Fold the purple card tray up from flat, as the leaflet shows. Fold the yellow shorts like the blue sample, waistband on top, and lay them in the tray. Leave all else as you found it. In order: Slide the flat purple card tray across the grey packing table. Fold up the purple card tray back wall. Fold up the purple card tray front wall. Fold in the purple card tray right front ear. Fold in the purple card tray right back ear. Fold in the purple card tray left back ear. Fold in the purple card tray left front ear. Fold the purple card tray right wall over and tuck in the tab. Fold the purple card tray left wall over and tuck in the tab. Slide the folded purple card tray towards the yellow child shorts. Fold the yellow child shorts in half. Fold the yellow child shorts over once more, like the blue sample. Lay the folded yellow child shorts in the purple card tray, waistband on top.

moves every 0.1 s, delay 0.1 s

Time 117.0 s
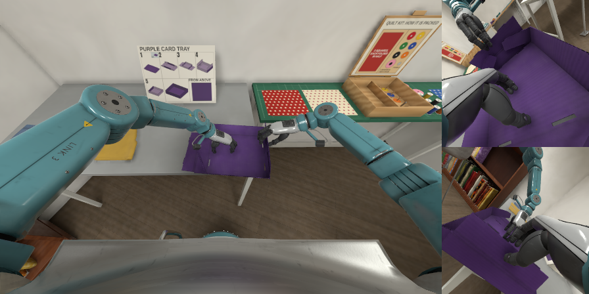C555 R547625343466594503406466507027t515525625i521567625m504567625e606579277 L502647347500600500400500492064t515492625i521414625m504413625e442554307 E500555

Rt501502499 L497496500497497498500t501515500i501483500m499485501
L497487501496495496500t502519498i500483498m500480499e485497501
L497478502496494495500t500515498i500490499m500484499e480494501
L496474502495494494500t500507498m501493499e478491500
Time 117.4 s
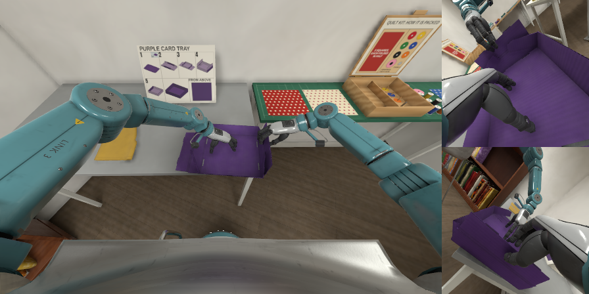C555 R547625343466594503406466507026t515526624i521567625m504567625e606579276 L501643346504600496401503487096t516508624i521396625m503396625e438553307 E500555

L496474503494493493500m501500500e480492500
Rt500499500 L495479502492491492500i500499500e478499498
L494483502491490490500
L493485501491489490500
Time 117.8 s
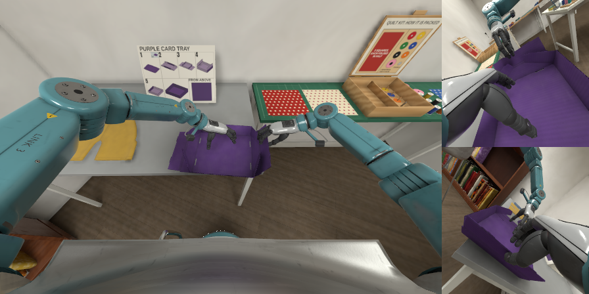C555 R547625343466594503406466507026t515526624i521567625m504567625e606579276 L500632347518597486405514473096t516512623i521394624m504394625e427551306 E500555

L493486501491489490500
L493486502491489490500
L493487501491489489500
L492489501491489490500
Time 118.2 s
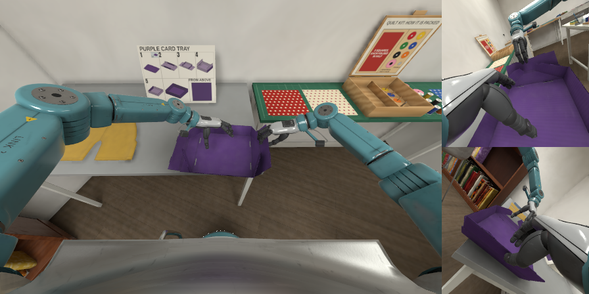C555 R547625343466594503406466507027t515526624i521567625m504567625e606579276 L497626347535591478413522455096t516512623i521394624m504394625e418552304 E500555

L491493501491489490500
L491496501491489490500
L491498500490489489500
L490498501491489489500
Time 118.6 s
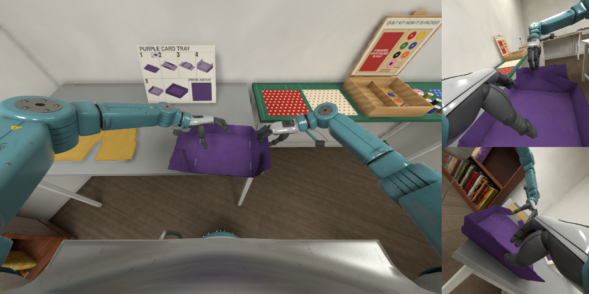C555 R547625343466594503406466507027t515526624i521567625m504567625e606579276 L495623347549583474424527441096t516512623i521394624m504394625e413555301 E500555

L489499501491489490500
L489499501491489490500
L490499500491489490500
L490499500491489490500
